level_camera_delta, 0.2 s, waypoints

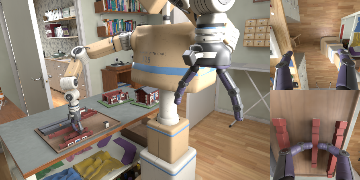R -370 556 985, -1 100 0, 70 0 -71, 11, tips 0 -14 129, 0 13 130. L 156 176 410, 0 100 0, -71 0 71, 126, tips 0 75 146, 0 -74 147. Base. Camera 575, -2 30 95, 100 5 0

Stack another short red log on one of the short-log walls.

R500500500500500500489t500511494i500482490 B500500500
